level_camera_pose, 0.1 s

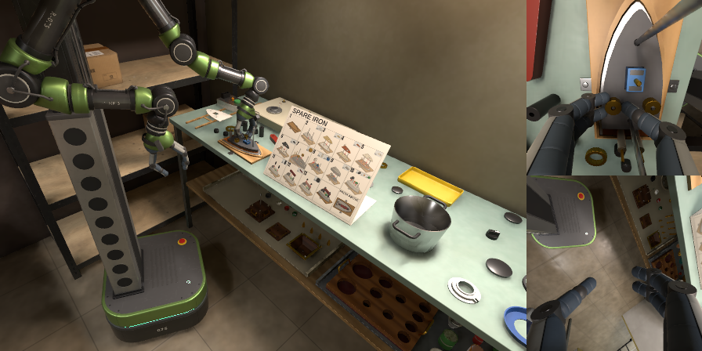R -269 612 871, 29 95 10, 89 -31 33, 49, tips 0 -34 146, 12 32 147, -12 32 147. L -50 721 1316, 1 100 0, -78 1 -63, 16, tips 0 18 144, 12 -15 146, -12 -16 146. Base. Camera 775, 3 59 81, 100 -4 0
R433653468529595510589469533049t500500500i500500500m500500500 L488680579501600500422501437016t500500500i500500500m500500500 B500500500

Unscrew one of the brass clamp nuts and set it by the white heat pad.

R433653468529595510589469533050 L487680579500600500404500471014t500497500i500503500m500503500
